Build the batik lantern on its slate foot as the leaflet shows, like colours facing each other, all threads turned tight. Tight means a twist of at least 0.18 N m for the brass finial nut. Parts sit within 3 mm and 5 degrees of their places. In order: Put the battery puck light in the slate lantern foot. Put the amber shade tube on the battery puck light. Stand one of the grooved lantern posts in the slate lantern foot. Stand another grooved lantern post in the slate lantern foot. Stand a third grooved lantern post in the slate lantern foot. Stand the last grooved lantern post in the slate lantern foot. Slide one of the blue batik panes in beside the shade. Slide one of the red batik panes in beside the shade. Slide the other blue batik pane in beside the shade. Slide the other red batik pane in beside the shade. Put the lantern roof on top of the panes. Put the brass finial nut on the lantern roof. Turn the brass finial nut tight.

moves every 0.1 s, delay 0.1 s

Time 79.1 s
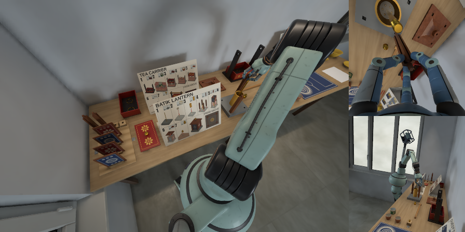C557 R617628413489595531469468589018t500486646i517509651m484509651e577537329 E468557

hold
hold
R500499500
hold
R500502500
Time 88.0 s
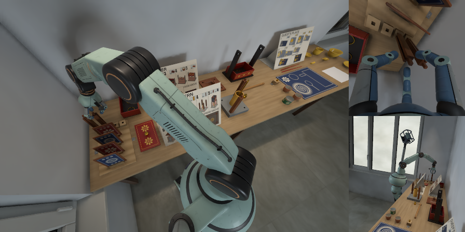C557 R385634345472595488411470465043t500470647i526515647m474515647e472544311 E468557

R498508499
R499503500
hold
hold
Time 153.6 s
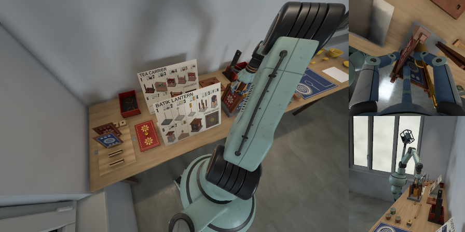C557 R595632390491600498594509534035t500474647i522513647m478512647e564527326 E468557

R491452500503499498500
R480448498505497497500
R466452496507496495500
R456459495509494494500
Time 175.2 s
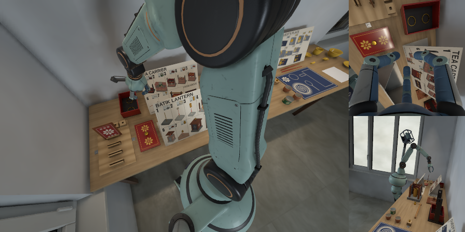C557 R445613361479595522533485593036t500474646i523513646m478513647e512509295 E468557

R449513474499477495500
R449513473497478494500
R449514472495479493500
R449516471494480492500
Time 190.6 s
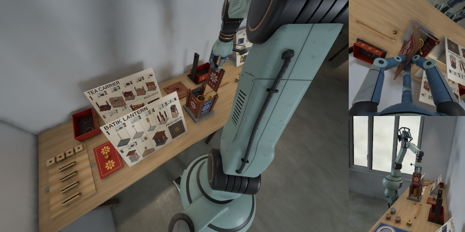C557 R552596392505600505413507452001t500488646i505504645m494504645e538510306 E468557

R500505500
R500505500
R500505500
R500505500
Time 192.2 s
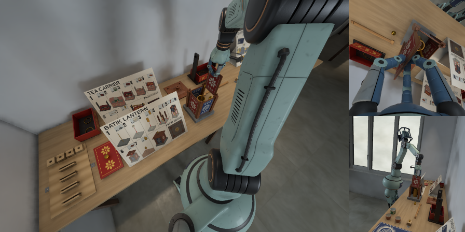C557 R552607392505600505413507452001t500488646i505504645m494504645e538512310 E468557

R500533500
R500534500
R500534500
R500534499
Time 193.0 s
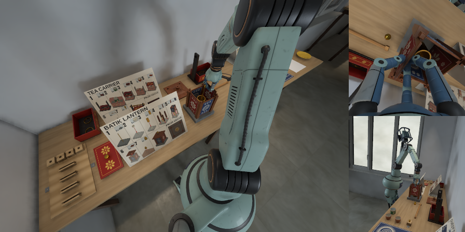C557 R552634392505600505413507452001t500488646i505504645m494504645e540519321 E468557

R500513499
R500507500
hold
hold
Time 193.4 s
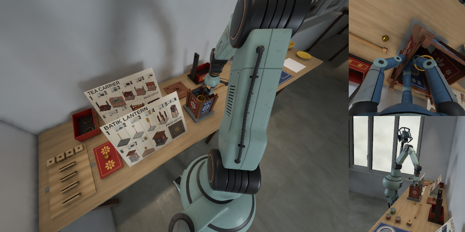C557 R552641392505600505413507452001t500488646i505504645m494504645e540521325 E468557

R500500500
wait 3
Rt500508496i491494495m508495495
Rt500503499i496498498m504498498
Rt500499500i501500500m499500500
Rt500497500i502501500m498501500
Rt500496500i504502500m496502500
Rt500489499i511506500m489506500
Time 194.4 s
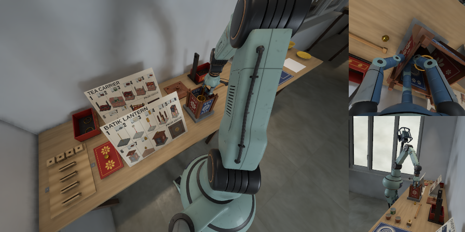C557 R552641391505600505413507452006t500485647i507505646m492505646e540521324 E468557

Rt500491500i511506501m489506501
Rt500495500i509504501
Ri505502501
hold
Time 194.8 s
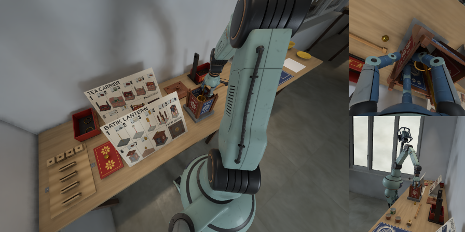C557 R552641391505600505413507452028t500476646i518511647m482511646e540521324 E468557

Rm499500500
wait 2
R499491500t500491500i509505500m491505500
R498480499t500488500i512507500m488507500
R498468498t500490500
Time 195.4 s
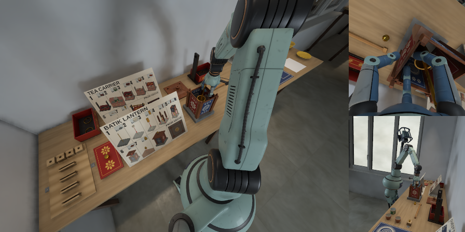C557 R552637391505600505413507452044t500469647i526515647m474515647e540519322 E468557

R498460498501501500500m495503500
R497450499502502500500
R495444499504504501500
R491447500507509502500
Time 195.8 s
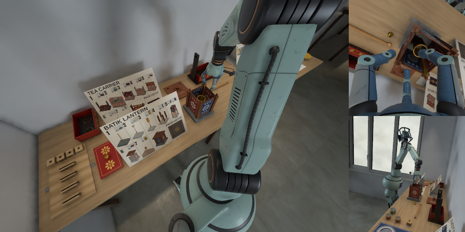C557 R551619391505600508412508454055t500464647i531518647m469518647e538514314 E468557

R488458501510514503500
R488475503510516504500
R488489505509516505500
R487500508506519506500
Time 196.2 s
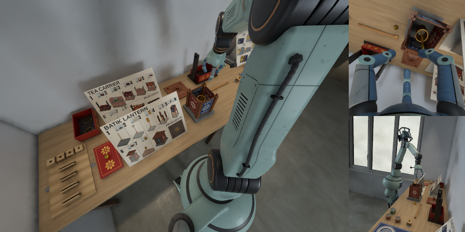C557 R545604392503597522403508477055t500464647i531518647m469518647e536507300 E468557

R484506510505523507500
R481513514503528508500
R478518517502531510500
R477522521501531511500
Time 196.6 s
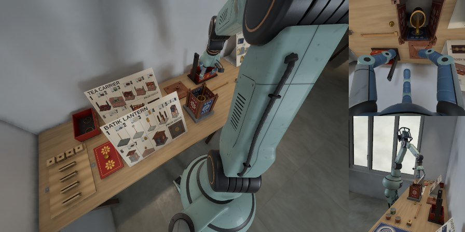C557 R538607397502597526401499511055t500464647i531518647m469518647e535508303 E468557

R476525523501531511500
R475527523501531510500
R473528525501530510500
R473529528500528510500
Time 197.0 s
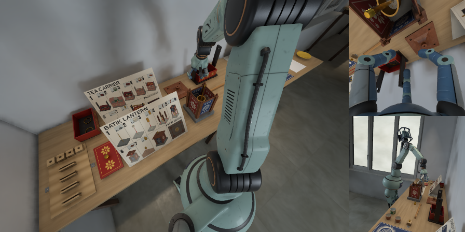C557 R526620408499596527421483559056t500464647i531518647m469518647e531516317 E468557

R473531530499528509500
R471534531496526508500
R471535532493523506500
R472538533490519503500
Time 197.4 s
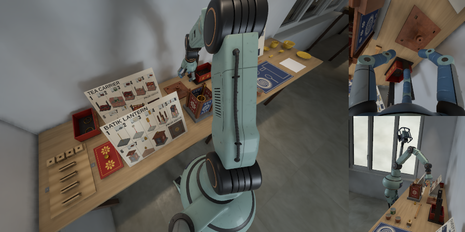C557 R514634422497598521452481585056t500464647i531518647m469518647e526531334 E468557

R473541532488516502500
R478541527489512501500
R482539521490509500500
R489533514494505499500
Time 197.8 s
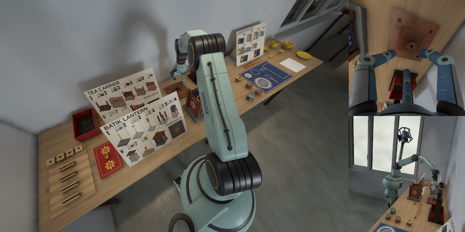C557 R504651433499600503470497595056t500464647i531518647m469518647e520558351 E468557

R494528508497502499500
R497519504499501500500
R498513502
R499506501
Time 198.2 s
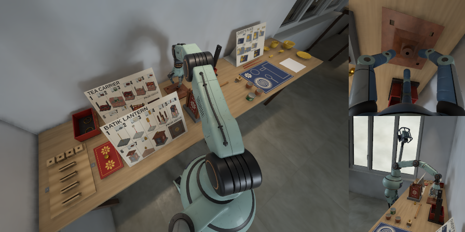C557 R502660435500600500472500596056t500464647i531518647m469518647e519569355 E468557

hold
hold
R500506500
R500513501
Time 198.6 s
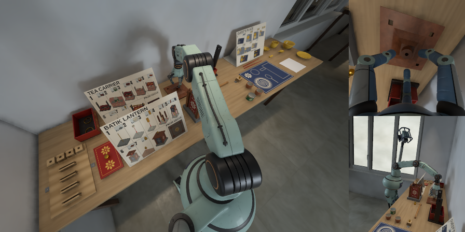C557 R502661435500600500472500596056t500464647i531518647m469518647e519570355 E468557

R500518501500501500500
R500520501
R500516500500500500500
R500510500
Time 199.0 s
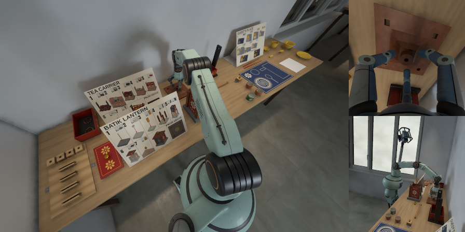C557 R502669436500600500473500596056t500464647i531518647m469518647e519575356 E468557

hold
R500501500
hold
hold
Rt500505500i495497500m504497500
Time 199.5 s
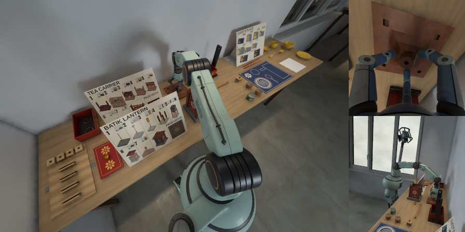C557 R502670436500600500472500596056t500464647i531518647m469518647e519577357 E468557

hold
Rt500505500i495497500m504497500
Rt500505500i495497500m505498500
Rt500505500i495497500m505498500
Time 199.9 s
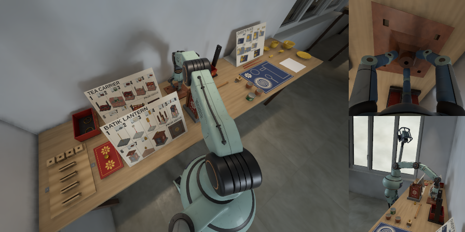C557 R502670436500600500472500596043t500471647i526515647m474515647e519577357 E468557

Rt500505500i495497500m505498500
Rt500505500i495497500m504497500
Rt500505500i495497500m504497500
Rt500505500i495497500m504497500
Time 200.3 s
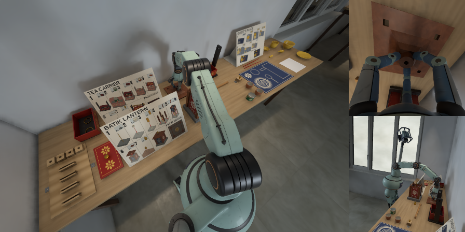C557 R502670436500600500472500596030t500477647i520511647m479512647e519577357 E468557

Rt500499500i495497500m505497500
Rt500499500i499500500m505497500
Rt500506498i494496497m505497498
Rt500513495i485492492m513493493
Rt500515494i482490490m515491491
hold
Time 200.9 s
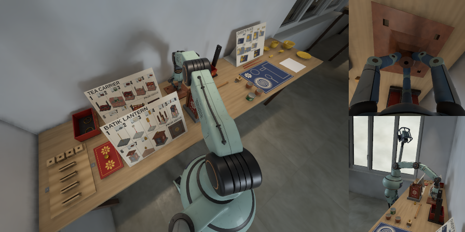C557 R502670436500600500472500596025t500479647i517511647m483510646e519577357 E468557

hold
R500496500i484489492
R500492500
R500485500t500514494i483489491m516491491
R500482500t500516493i481488489m518490490
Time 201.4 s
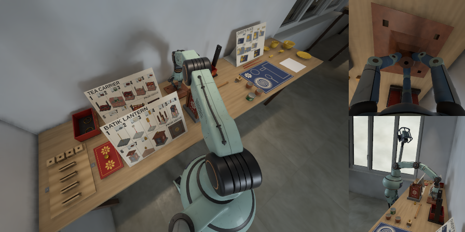C557 R502667435500600500472500596024t500479647i517511647m483510646e519575356 E468557

R500481500t500517492i479487487m520488488
R500484500t500518491i478486486m520488487
hold
R500497500
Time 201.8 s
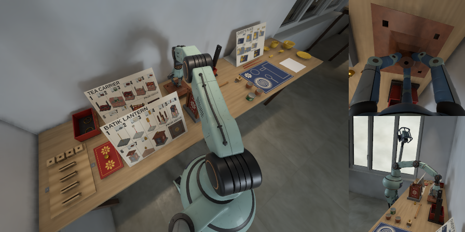C557 R502662435500600500472500596024t500479646i517510647m484510646e519571355 E468557

hold
hold
R501489499
R501478499
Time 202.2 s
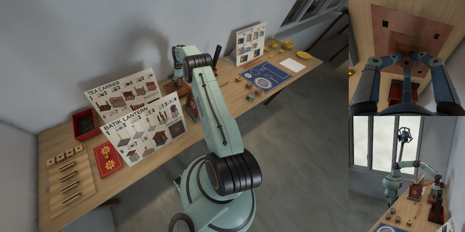C557 R502660435500600500472500596024t500479646i517510647m484510646e519570355 E468557

R502467497
R504461495501500500500
R507450491502501501500i478487486m519487488
R510444487502501501500
